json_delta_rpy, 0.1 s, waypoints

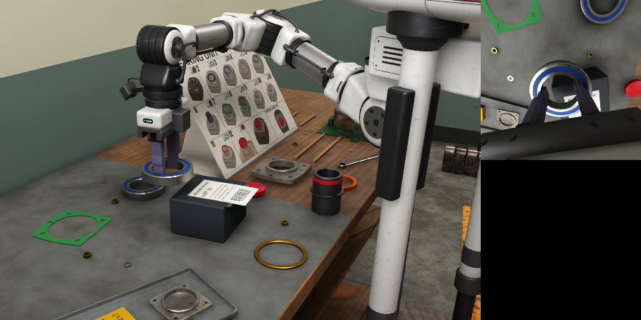R 474 361 976, 1 0 -100, 50 -86 0, 43. Base. Camera -319 827 1360, 72 -58 -38, -63 -78 0

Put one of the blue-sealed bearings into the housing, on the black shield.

{"arm": {"position": {"x": 16.7, "y": -90.7, "z": 0.0}, "rotation": {"roll": 0.3, "pitch": 0.5, "yaw": 0.0}, "grip": 0.54}, "base": {"forward": 0.2, "left": 0.4, "turn_left": 0.0}}
